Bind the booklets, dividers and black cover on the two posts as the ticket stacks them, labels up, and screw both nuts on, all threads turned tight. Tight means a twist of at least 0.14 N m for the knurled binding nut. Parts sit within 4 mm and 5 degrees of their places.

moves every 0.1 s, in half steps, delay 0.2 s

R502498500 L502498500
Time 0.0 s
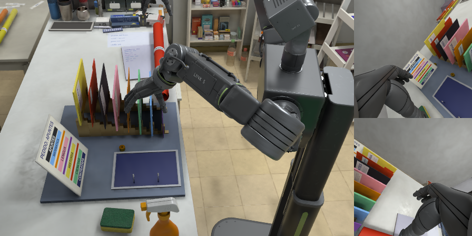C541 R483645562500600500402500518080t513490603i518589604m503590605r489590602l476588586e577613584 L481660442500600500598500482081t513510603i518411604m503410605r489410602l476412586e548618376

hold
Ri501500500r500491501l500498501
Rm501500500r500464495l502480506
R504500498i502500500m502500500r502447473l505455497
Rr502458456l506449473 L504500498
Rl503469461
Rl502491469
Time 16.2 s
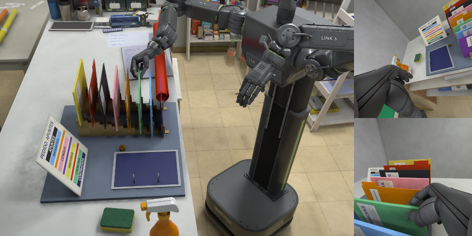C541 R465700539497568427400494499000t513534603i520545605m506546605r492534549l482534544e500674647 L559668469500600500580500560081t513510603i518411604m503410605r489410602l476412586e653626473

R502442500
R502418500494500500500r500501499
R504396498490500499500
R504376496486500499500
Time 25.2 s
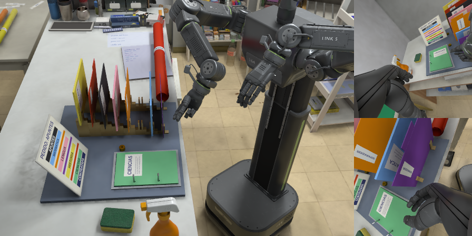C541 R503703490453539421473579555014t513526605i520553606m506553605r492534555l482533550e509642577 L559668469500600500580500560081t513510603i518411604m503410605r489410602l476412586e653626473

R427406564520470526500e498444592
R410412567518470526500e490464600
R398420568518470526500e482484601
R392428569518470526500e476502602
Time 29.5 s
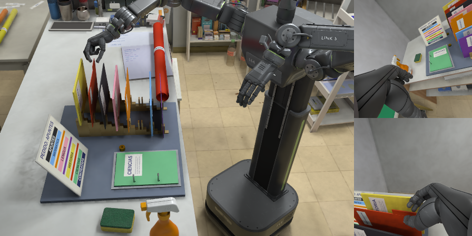C541 R424684539491567427400491503014t513526605i520553606m506553605r492534555l482533550e497656630 L559668469500600500580500560081t513510603i518411604m503410605r489410602l476412586e653626473

R505518492
hold
R502502500
Rt500503500i500497500m499498501
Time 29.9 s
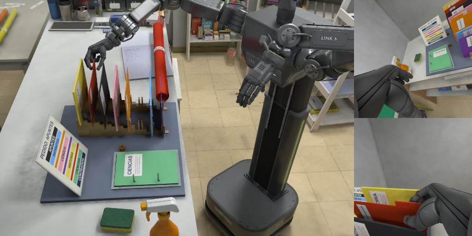C541 R424689536491567427400491503014t513526605i520553606m506553605r492534555l482533550e496657629 L559668469500600500580500560081t513510603i518411604m503410605r489410602l476412586e653626473

Rt500505500i500494500m499496501
Rt500505500i500494500m500495500
Rt500505500i500494500m500494500
Rt500505500i500494500m500494500
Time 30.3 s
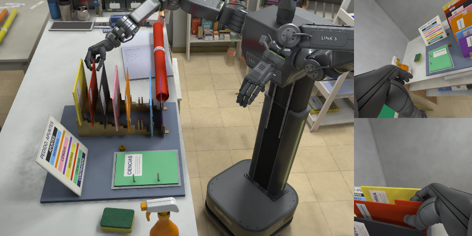C541 R424689536491567427400491503008t513529605i520549606m505550606r492534555l482533550e496657628 L559668469500600500580500560081t513510603i518411604m503410605r489410602l476412586e653626473

Rt500505500m500495500
Rt500502499m500499499
Rt502519491i497490495m499492494r500500499l500500499
Rt505534479i495483490m498484489r500500497l501500498
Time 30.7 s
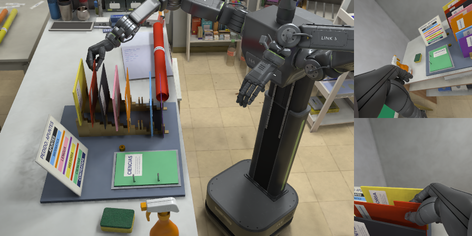C541 R424689536491567427400491503000t513532605i521544606m505545606r492534555l482533550e496657629 L559668469500600500580500560081t513510603i518411604m503410605r489410602l476412586e653626473

Rt508542468i493478486m498479485
Rt508540469m498480486r500500498l501500498
Rt508539470r500500498l501500498
Rr500500498
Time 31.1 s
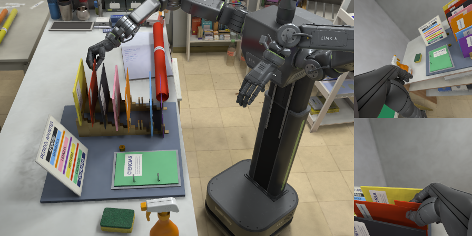C541 R424689536491567427400491503000t513536603i520543605m505544604r492534553l482533548e496657628 L559668469500600500580500560081t513510603i518411604m503410605r489410602l476412586e653626473

Rm498479486r500500498l500500498
R504490500
R504480500r500500498l500500498
R504462500
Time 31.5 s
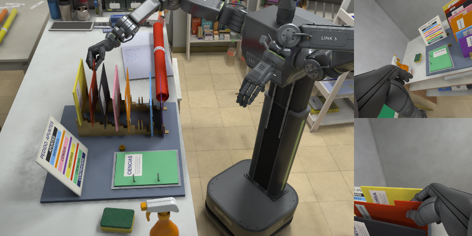C541 R424689536491567427400491503000t513536603i520543605m505544604r492534551l483533546e496657629 L559668469500600500580500560081t513510603i518411604m503410605r489410602l476412586e653626473

R502442500498500500500
R502418498494500500500i493477486r500501498l500501499
R504396496490500499500
R504376496486500499500e509464489
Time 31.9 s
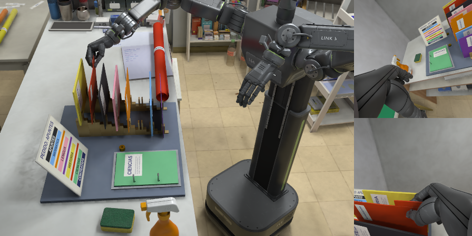C541 R424683536491567426400491503000t513536603i520543605m505544605r492534549l482533544e497655628 L559668469500600500580500560081t513510603i518411604m503410605r489410602l476412586e653626473

R504364494484500499500e509462485
R507362493482500499500e510462481
R511370489480502496500e510464477
R522394480479508492500
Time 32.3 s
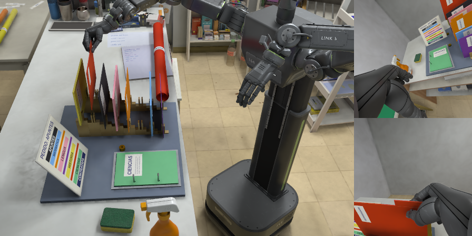C541 R424664535492561422400492504000t513536603i520543605m505544605r492535548l482534543e498649627 L559668469500600500580500560081t513510603i518411604m503410605r489410602l476412586e653626473

R530422472477514486500
R545456462476520480500
R556486456476524474500
R564506451474528470500
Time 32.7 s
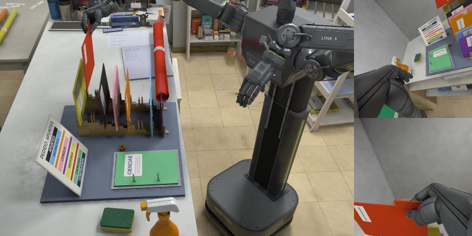C541 R427647531491552415400498509000t513536603i520543605m505544605r492535548l482534543e500644624 L559668469500600500580500560081t513510603i518411604m503410605r489410602l476412586e653626473

R567516447475530468500
R569522445475530466500
R571524446475530464500
R571522446475530464500t507538471r499501499l500501499
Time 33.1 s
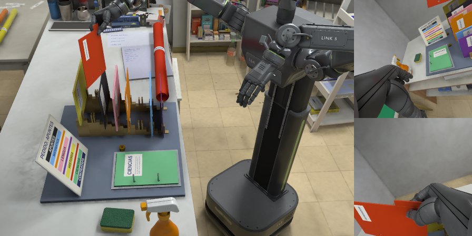C541 R437648523485542411404516523000t513536603i520543605m505544605r492535548l482534543e502640621 L559668469500600500580500560081t513510603i518411604m503410605r489410602l476412586e653626473

R571522446475532466500
R571522446475532466500e508478448
R571524446475532466500e511480445
R571530444475530466500e509484443
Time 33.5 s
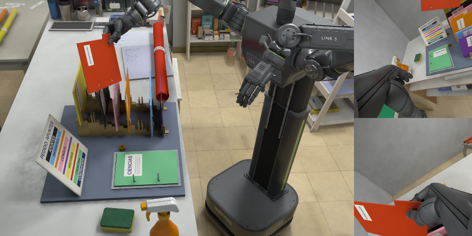C541 R447651514477533408414538535000t512536603i520543605m505544605r491536547l482535543e503637615 L559668469500600500580500560081t513510603i518411604m503410605r489410602l476412586e653626473

R573538444475530466500e507492438
R577552440475530466500e505498434
R583568439475530466500e506504428
R587582437475530466500
